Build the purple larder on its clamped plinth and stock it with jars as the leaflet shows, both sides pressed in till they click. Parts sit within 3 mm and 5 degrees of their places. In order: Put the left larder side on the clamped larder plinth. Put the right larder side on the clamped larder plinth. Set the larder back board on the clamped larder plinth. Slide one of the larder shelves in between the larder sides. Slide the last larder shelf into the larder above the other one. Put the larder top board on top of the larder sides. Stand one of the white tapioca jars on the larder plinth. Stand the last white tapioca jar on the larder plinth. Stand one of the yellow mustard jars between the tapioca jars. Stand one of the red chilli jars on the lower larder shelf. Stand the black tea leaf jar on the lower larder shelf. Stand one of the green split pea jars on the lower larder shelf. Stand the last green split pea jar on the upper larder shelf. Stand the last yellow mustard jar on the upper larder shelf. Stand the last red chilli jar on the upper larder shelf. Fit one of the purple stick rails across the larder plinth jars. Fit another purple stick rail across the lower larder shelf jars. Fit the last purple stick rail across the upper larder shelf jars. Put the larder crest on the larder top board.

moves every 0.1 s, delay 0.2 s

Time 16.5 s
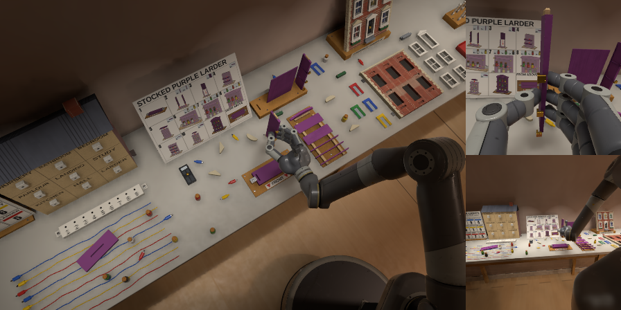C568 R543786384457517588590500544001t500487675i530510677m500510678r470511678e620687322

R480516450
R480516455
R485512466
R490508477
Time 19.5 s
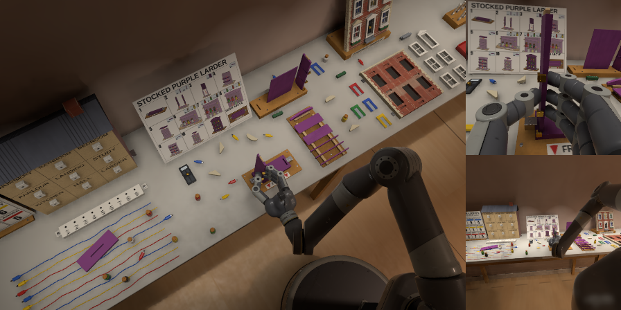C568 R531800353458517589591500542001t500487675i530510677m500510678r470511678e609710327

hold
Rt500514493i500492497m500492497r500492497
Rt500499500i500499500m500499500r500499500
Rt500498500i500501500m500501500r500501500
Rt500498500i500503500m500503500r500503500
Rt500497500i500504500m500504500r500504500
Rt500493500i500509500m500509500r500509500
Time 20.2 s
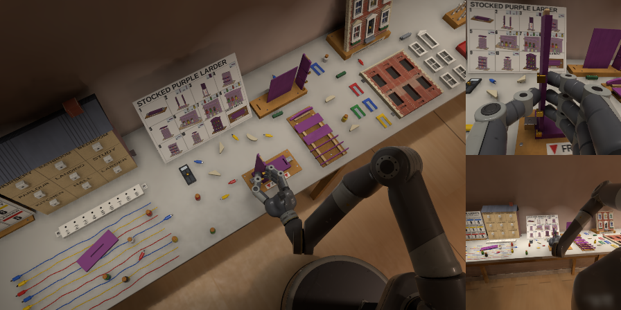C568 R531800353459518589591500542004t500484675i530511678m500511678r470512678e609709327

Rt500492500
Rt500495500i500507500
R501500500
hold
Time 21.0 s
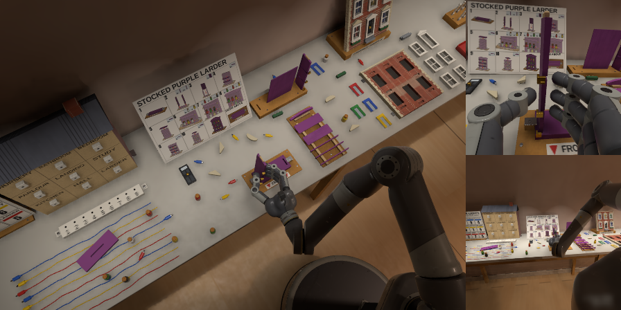C568 R532800353458518589591500542021t500477675i530522678m500521678r470522678e609709327

R513500478
R511500483
R506500489
R502500496
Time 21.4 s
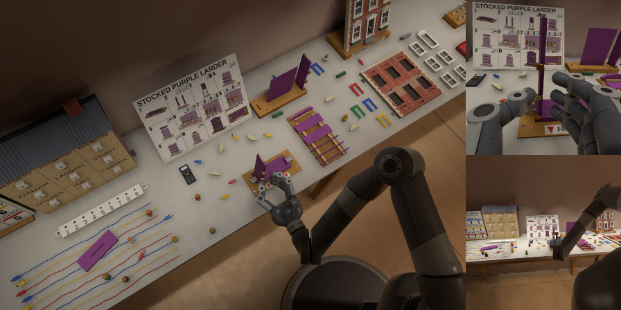C568 R538800343458518589591500542022t500476675i530522678m500521678r470522678e614714328

hold
hold
hold
R509501500499501502500t500496500i500504500m500504500r500504500e506501501
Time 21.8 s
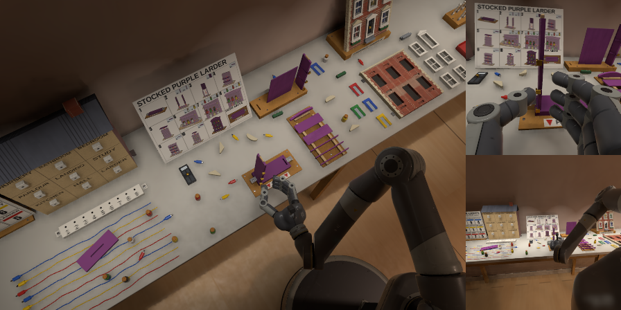C568 R538800342458518589591500542022t500476675i530522678m500521678r470522678e615716328

R519501500498501505500e515503502
R530500504497501508500m500504500e527500503
R537499511497502510500e531496502
R538498522
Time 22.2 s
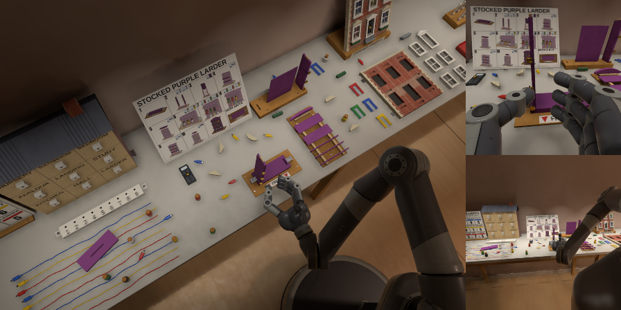C568 R544800342458517589591506541028t500473676i530525678m500524678r470525678e618716329

R534496531501500501500
R528494542502499497500
R523492550502498495500e497454489
R520490554502499495500e493458488
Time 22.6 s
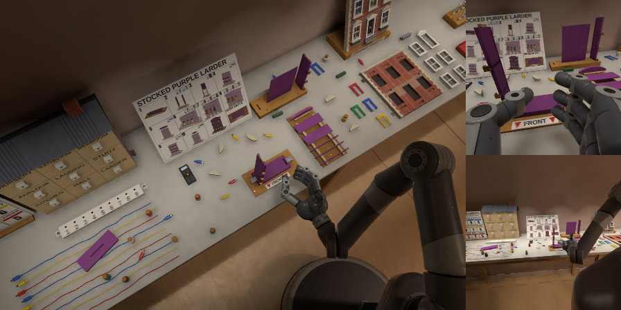C568 R560799353458515590591512540030t500472676i530525678m500526678r470526678e629708329

R519489556502499495500e495466489
R519490557502499495500e495472490
R519491556502499495500
R518493556502499495500
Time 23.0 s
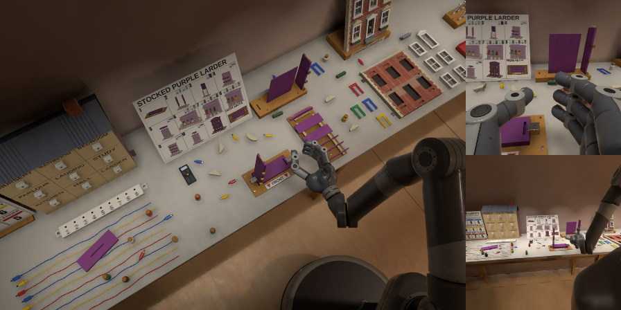C568 R569795377457515589590504543030t500472676i530526678m500526678r470526678e628691324

R519494556501499496500
R519496556
R519498556499501500500e499504502
R519501556498502500500
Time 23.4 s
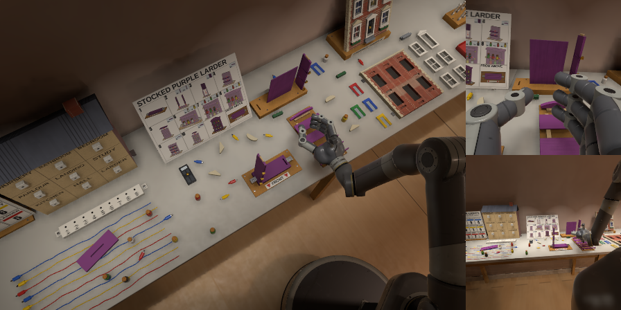C568 R579792406456515589589497545030t500472676i530526678m500526678r470526678e628687322

R518503556497502500500
R517504552
R515503546498501501500
R511503534
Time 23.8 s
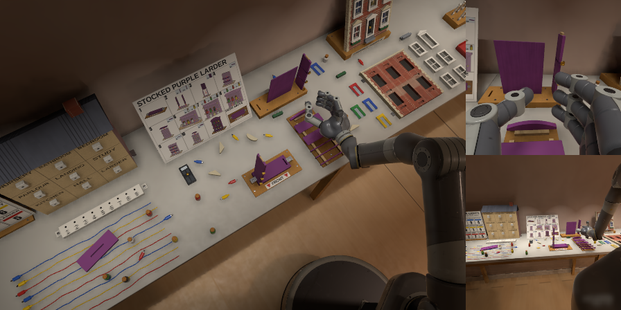C568 R587792428457517589590499544030t500472676i530526678m500526678r470526678e628691324

R507502521e497510503
R503501509
R501501502
hold
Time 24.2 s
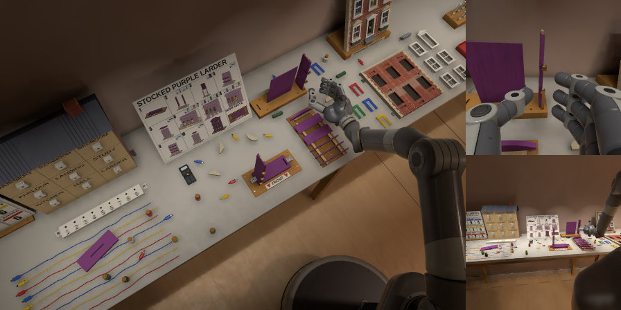C568 R591793441457517589590500543030t500472676i530526678m500526678r470526678e629698326

hold
R496503505
R492507512
R488511519
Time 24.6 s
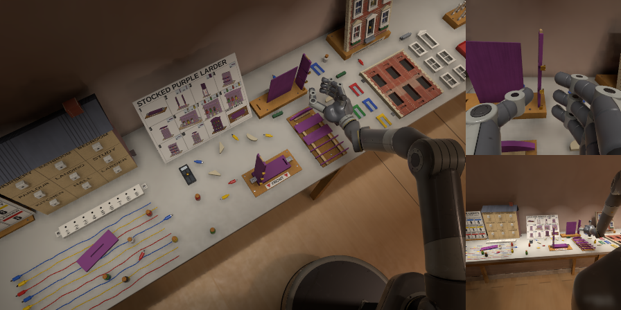C568 R591793441458518589590500543030t500472676i530526678m500526678r470526678e628698326

R487513523
R488510521
R489506517
R490503515
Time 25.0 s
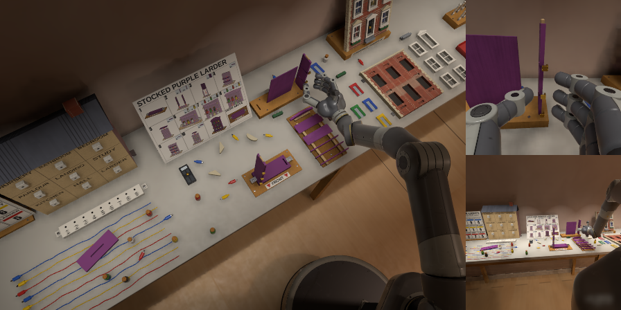C568 R586799451458518589590500543030t500472676i530526678m500526678r470526678e624709329

R491502514
R492501513
R493500510
R496500505
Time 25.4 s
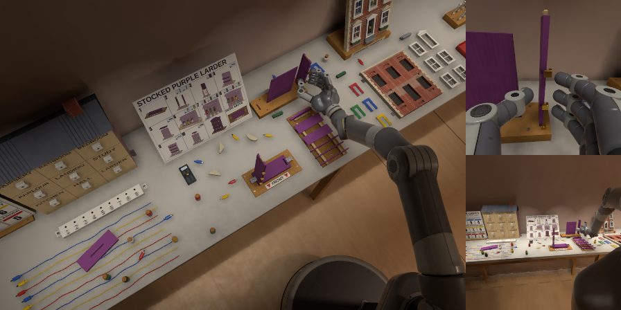C568 R582800457458517589590500543030t500472676i530526678m500526678r470526678e622715329

hold
R500500500
hold
Rt500503500i500496500m500496500r500496500
Rt500504500m500495500r500495500
Ri500496500m500495500r500495500
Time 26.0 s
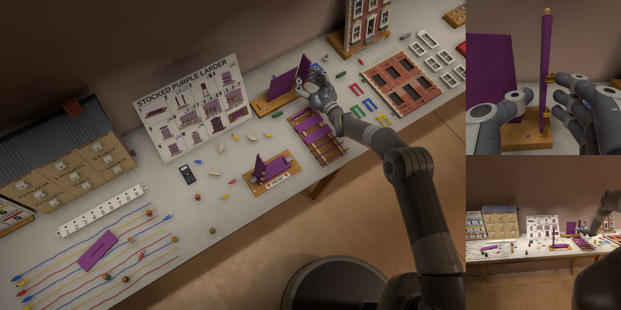C568 R580800459458518589590500543030t500472676i530526678m500526678r470526678e621717329

Rt500504500i500495500m500495500r500495500
Rt500504500m500495500r500495500
Rt500504500i500496500m500495500r500495500
Rt500504500i500495500m500495500r500495500
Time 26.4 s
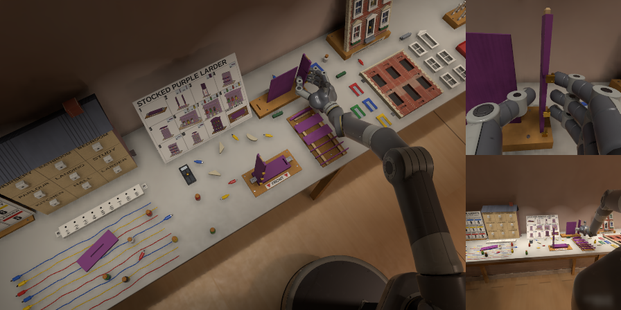C568 R580800459458518589590500543021t500476675i530521678m500520678r470521678e621717329

Rt500504500m500495500r500495500
Rt500504500i500495500m500495500r500495500
Rt500504500i500495500m500495500r500495500
Rt500504500i500495500m500495500r500494500
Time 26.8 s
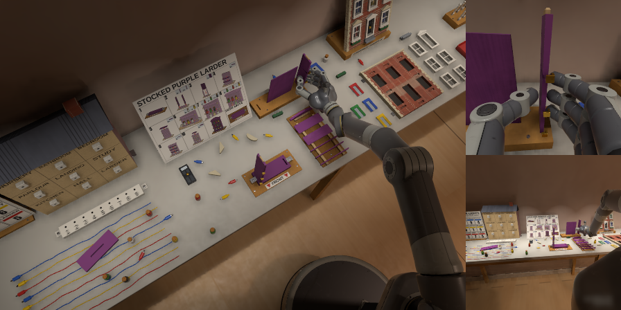C568 R580800459458518589590500543011t500480675i530516678m500515678r470515678e621717329

Rt500501501i500495500m500495500r500499500
Rt500499500i500495500m500499499
Rt500506498i500498499m500497498r500495498
Rt500517492i500494496m500492496r500489495
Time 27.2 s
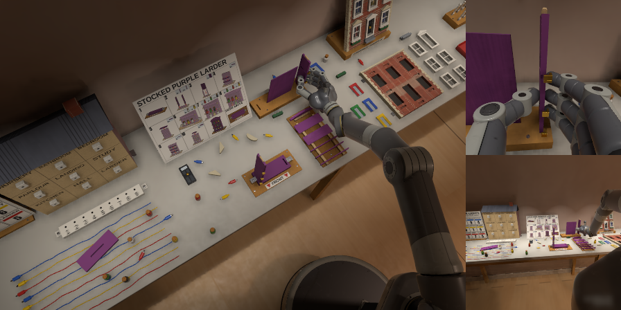C568 R581800459458518589590500543004t500483676i530511678m500510679r470511679e621717329

Rt500527486i500489494m500486494r500484493
Rt500529484i500487493m500484493r500483492
Rt500527485i500487494
R500499499
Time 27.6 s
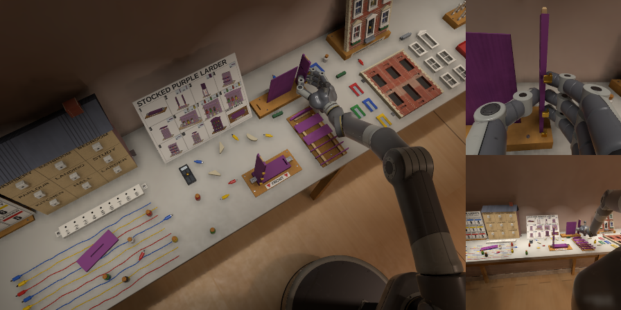C568 R581800460458518589590500543001t500485675i530509677m500509678r470510678e621717329

R500493500
R500487500
R500484499
R500486499
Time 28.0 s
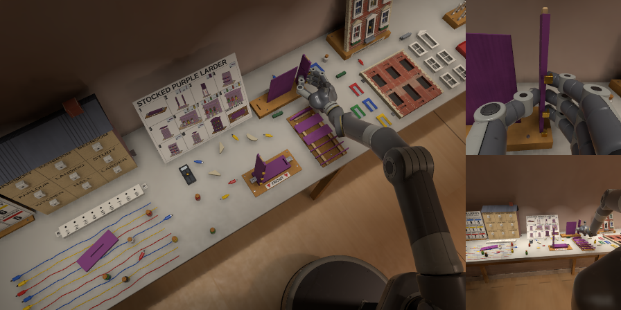C568 R581799460458517589590500543001t500485675i530508677m500509678r470510678e621716329

R500492500
hold
hold
R504496491
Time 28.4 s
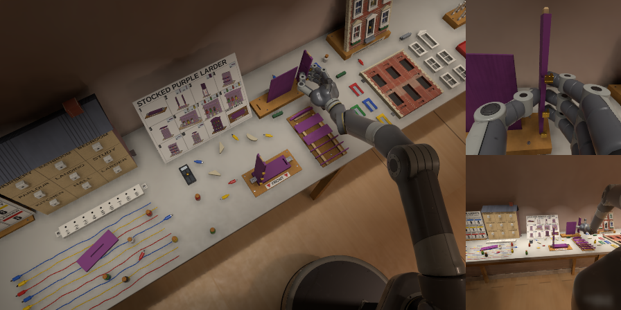C568 R581793459458518589590500543001t500485675i530509677m500509678r470510678e621711329

R509491481e502478497
R513485470e506465493
R513484460
R511485452
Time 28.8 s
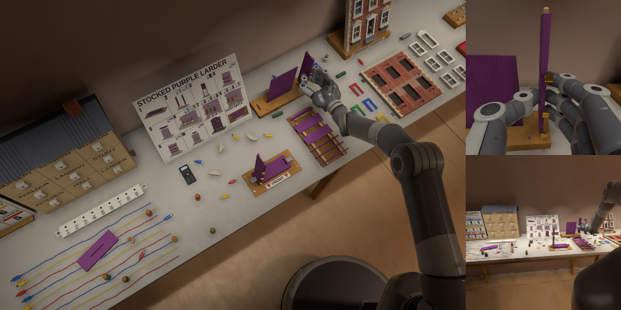C568 R583792455458518589590500543001t500485675i530509677m500509678r470510678e622706328

R506489448
R496493446
R490498445e500478490
R483503444e495485493
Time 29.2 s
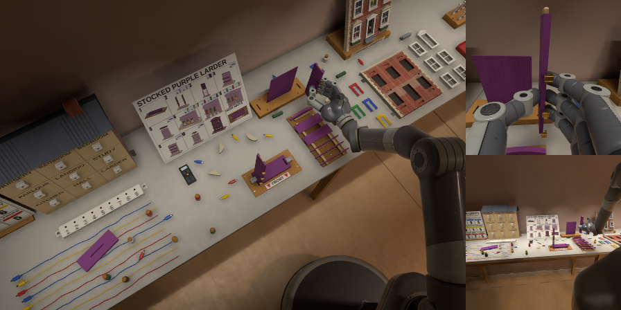C568 R587785432458518589591500542001t500485675i530509677m500509678r470510678e627686322

R478506443e494491495
R476507443e494496497
R476507443e493500499
R475508444e492504502
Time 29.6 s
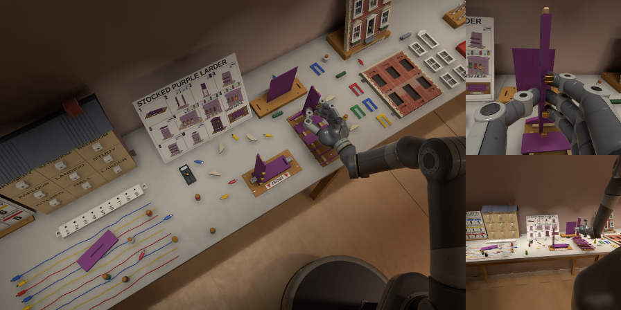C568 R579787407458518589591500542001t500485675i530509677m500509678r470510678e624680319

R474510445e491510504
R473513450e490517507
R474515457e488522508
R480514469
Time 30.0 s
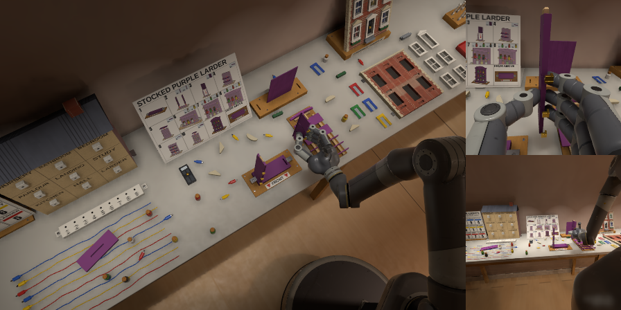C568 R569790385458518589590500543001t500485675i530509677m500509678r470510678e621681320

R486510481
R493505491
hold
R500500500
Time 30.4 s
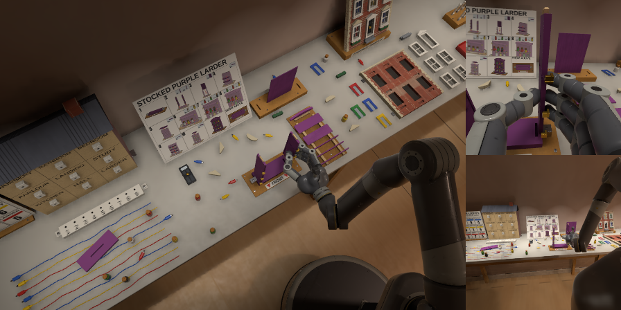C568 R559796371458518589591500543001t500485675i530509677m500509678r470510678e617690323

hold
hold
hold
R500501500
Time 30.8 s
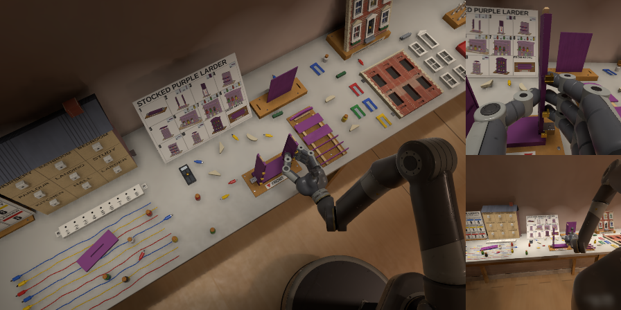C568 R559796371458518589590500543001t500485675i530509677m500509678r470510678e617690323

R499503499
R499505499
R500506499500501500500
R500505499
R500505500
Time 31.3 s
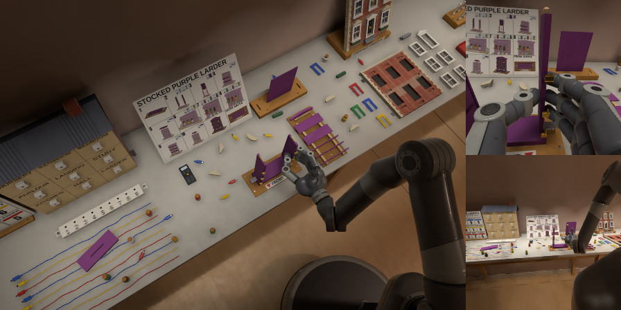C568 R559797371458518589590500543001t500485675i530509677m500509678r470510678e617692324

R500504500
hold
hold
hold
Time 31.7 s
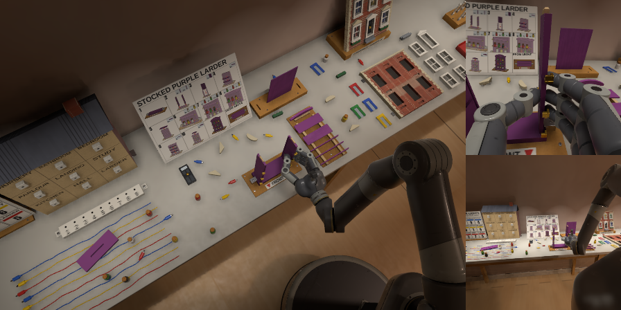C568 R559799370459518589591500542001t500485675i530509677m500509678r470510678e617694324

R500504500
R500508500
R500508500
R500510500500500500500
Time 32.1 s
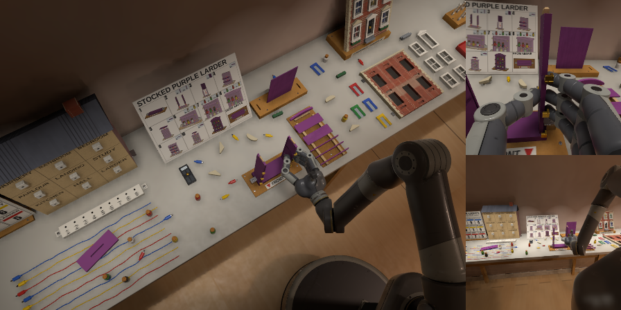C568 R559800370459517589591500542000t500485675i530509677m500509678r470510678e617695324

R500511501
R500509500
R500506500
R500503500
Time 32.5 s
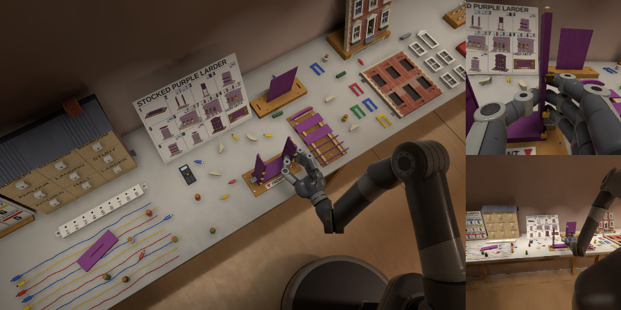C568 R559801370458516590591500542000t500485674i530509677m500509678r470510678e617697325

R500501500
R500499500
R500498500
hold
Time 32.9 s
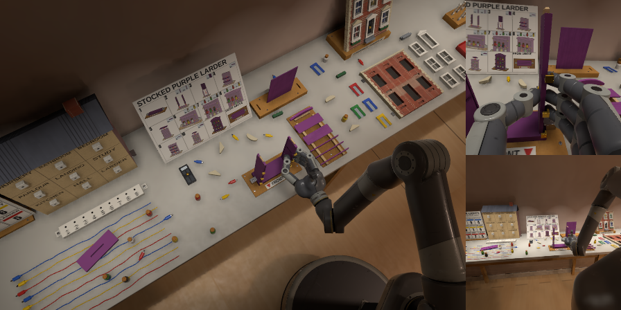C568 R559800370459517589591500542000t500485674i530509677m500509678r470510678e617696325

hold
Rt500514494i500493497m500492497r500492497
Rt500499500i500499500m500499500r500499500
Rt500498500i500501500m500501500r500501500
R499499500t500498500i500503500m500503500r500503500
Rt500497500i500504500m500504500r500504500
Rt500493500i500510500m500511500r500510500
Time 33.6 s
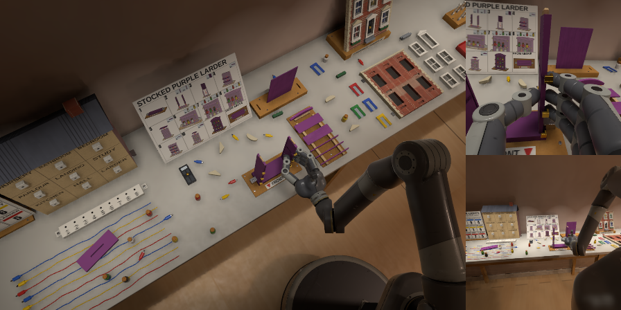C568 R559800370459517589591500542005t500483675i530510677m500511678r470511678e617695325

Rt500493501r500509500
Rt500496501i500507501
Ri500504501m500503500r500503500
hold
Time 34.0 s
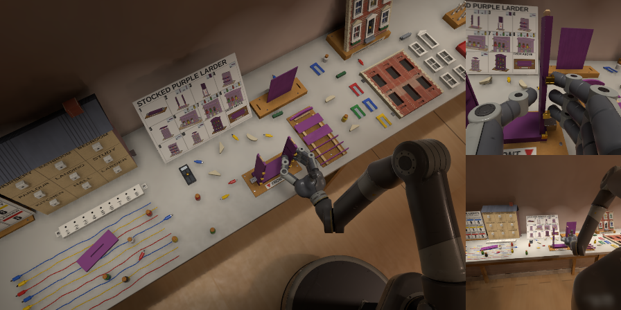C568 R559800370458517589591500542019t500477675i530519677m500520678r470520678e617695325

R502500497
R506500491
R510500484
R514500478
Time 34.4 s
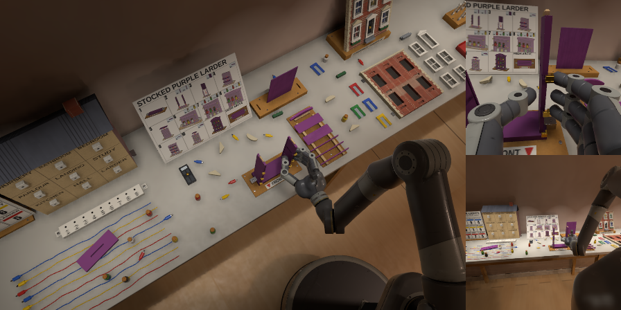C568 R560800369459517589591500542022t500477676i530521678m500522678r470522678e618696325

R513500478
R510500483
R506500490e502504501
R502500496e498502500
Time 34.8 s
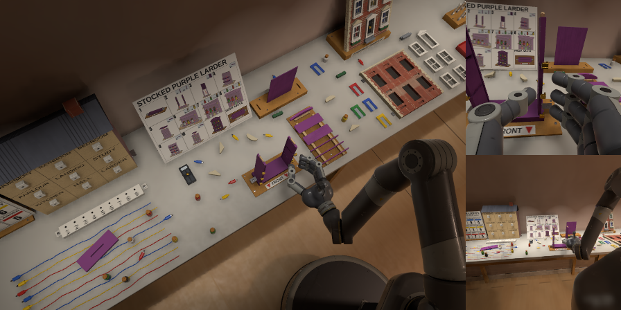C568 R565800360459517589591500542022t500477676i530521678m500522678r470522678e623698326

Re499501500
hold
hold
hold
R501499500499500498500t500496500i500504500m500504500r500504500
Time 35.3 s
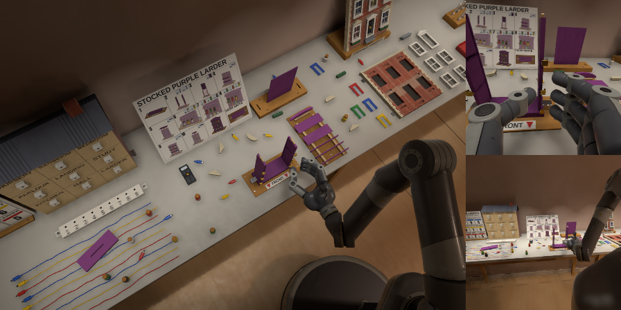C568 R566800359458517589591500542022t500477676i530521678m500522678r470522678e623698326

R503498500498500496500
R504496499498499493500t500496500
R505495499497498489500i500502500
R507492501495497485500
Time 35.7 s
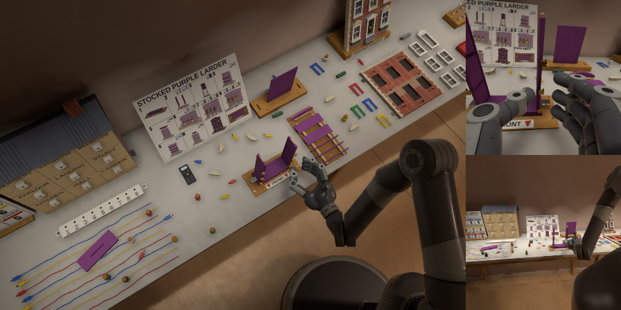C568 R567800359459520589591497542027t500474676i530524678m500525678r470525678e622695325

R509490502494497482500
R509489502494497480500
R509488504494496480500
R510488506494495480500
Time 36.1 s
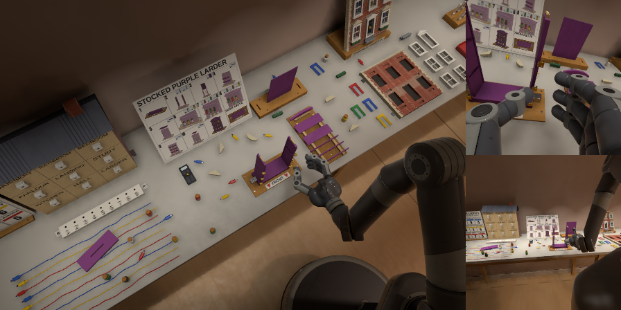C568 R570796359462536585586479547030t500473676i530526678m500525678r470526678e615678317

R511488507493495481500
R510487509493495482500
R509487510493495483500
R510488512493494485500
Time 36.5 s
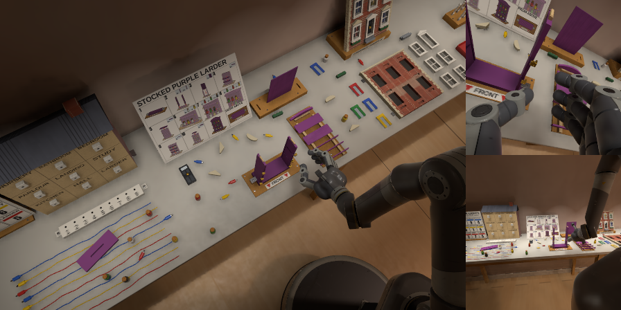C568 R575792362468553578572460556030t500472676i530526678m500525678r470526678e611659302

R510488514493494486500
R510487515492493486500
R508486516492492487500
R509486518492492489500
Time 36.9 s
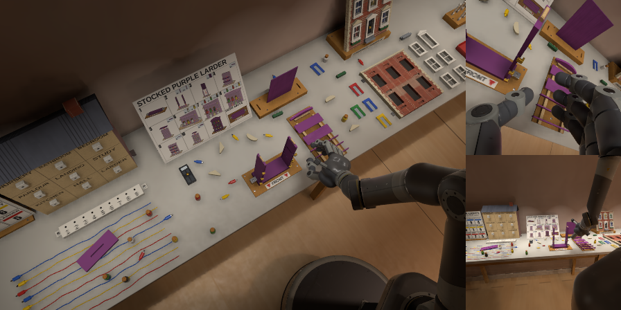C568 R580786368476569568554451569030t500472676i530526678m500525678r470526678e612646287

R510486519491491490500
R510486521491490490500
R510485522491490491500
R510484524491489492500
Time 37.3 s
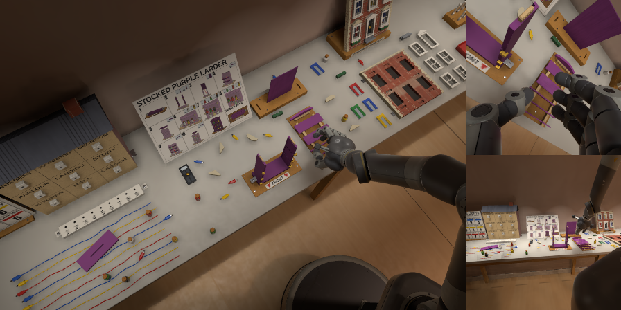C568 R584780375479579557537453580030t500472676i530526678m500525678r470526678e615643284

R510484526491488493500e531507515
R510484527491486493500
R507483527491485494500
R508482528492485494500
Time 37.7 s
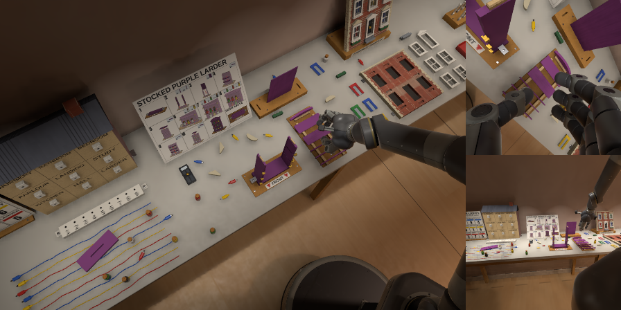C568 R588774386480589542516461590030t500472676i530526678m500525678r470526678e627645288

R509482530492485494500
R508481531493484494500
R507480531494484494500
R507479531495484494500
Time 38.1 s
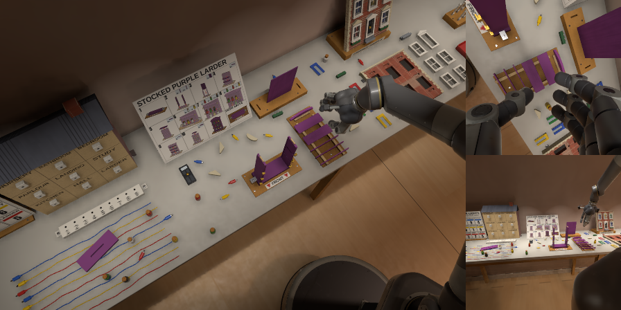C568 R592765398481595526491472596030t500472676i530526678m500525678r470526678e635652297

R506479532495484493500
R506479530497486493500
R505481526498487493500
R504483520499490493500
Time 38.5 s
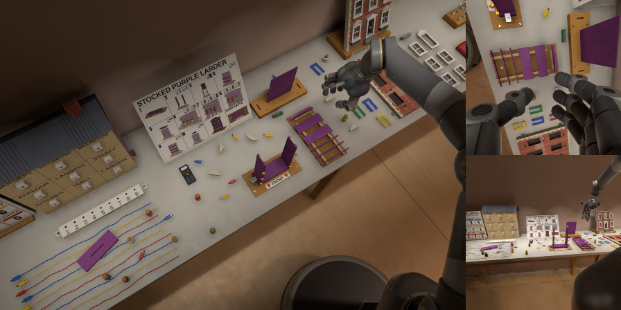C568 R596756412486598514465482592030t500472676i530526678m500525678r470526678e634664309

R502487515500493495500
R501492510501496497500
R501495506501497498500
hold
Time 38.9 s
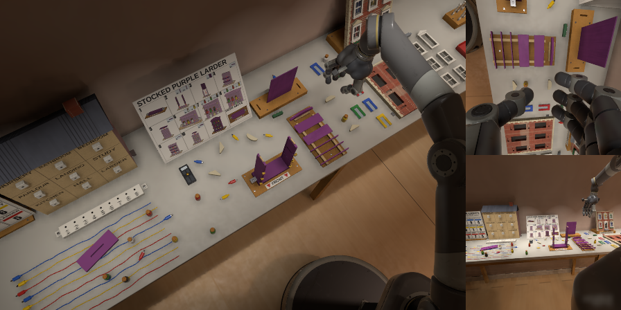C568 R598749421492599511451487586030t500472676i530526678m500525678r470526678e626676317

R499500500500500499500
R500500500
hold
hold
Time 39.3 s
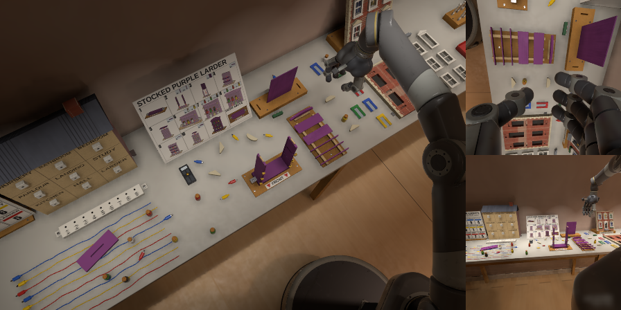C568 R598749421494599511449487585030t500472676i530526678m500525678r470526678e625677318

hold
B503500500
B513500500
B527500500
B541500501
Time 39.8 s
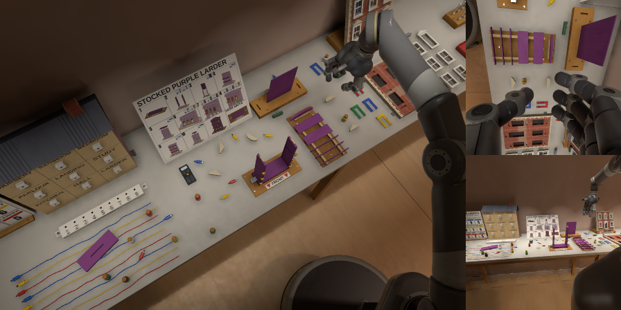C568 R598748422493599511450487585030t500472676i530526678m500525678r470526678e625677318

B551500502
B556500502
B558500501
B556500500
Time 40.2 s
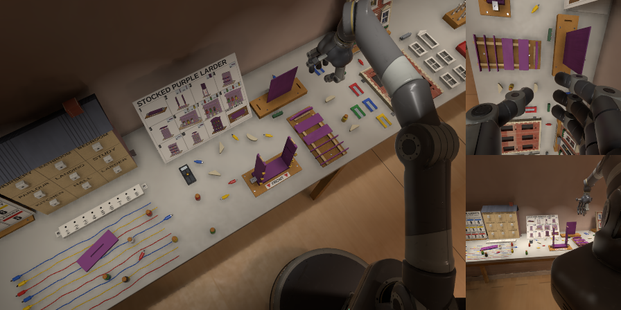C568 R579749434493599511450487585030t500472676i530526678m500525678r470526678e606677330

B551500500
B542500500
B529500500
B515500500
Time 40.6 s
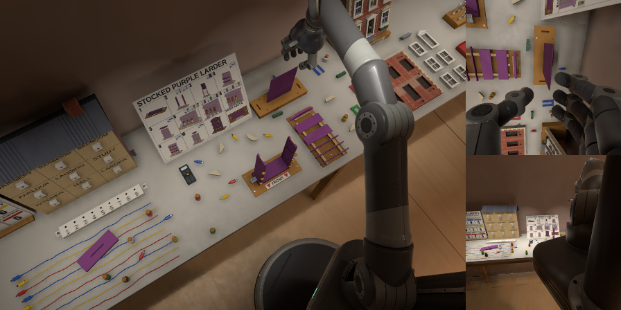C568 R561749446494599511450487585030t500472676i530526678m500525678r470526678e591677340

hold
hold
hold
hold
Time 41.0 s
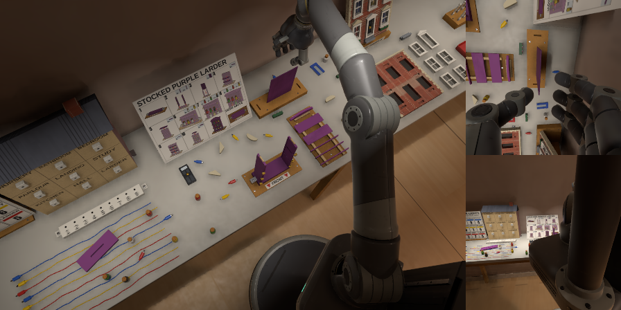C568 R556749449494599511449487585030t500472676i530526678m500525678r470526678e583677345

hold
hold
R499509500
R498521501
